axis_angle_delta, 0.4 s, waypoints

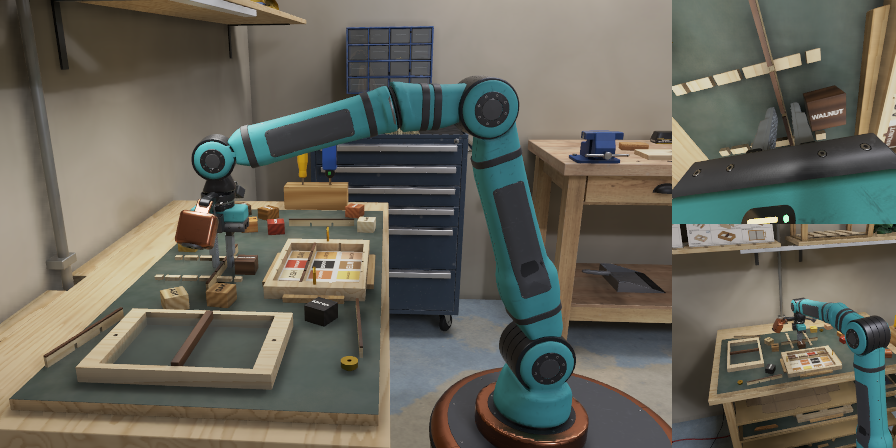R 762 105 38, 0 0 -100, -100 2 0, 21. Base. Camera 443 1218 466, 7 -95 -29, -100 -7 -1

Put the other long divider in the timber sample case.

position: 0.1 0.0 0.6; rotation: 0.92 -0.16 -0.37 0.1; gripper: 0.0
base: 0.0 0.0 0.0
